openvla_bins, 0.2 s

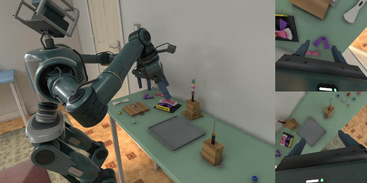R 108 -8 718, 48 82 32, -8 40 -91, 110. L 47 -26 1250, 14 92 36, -66 -19 73, 73. Base. Camera 1337, -8 -91 -39

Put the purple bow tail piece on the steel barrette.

128 128 128 128 128 128 255 128 140 137 127 122 144 163 128 128 128
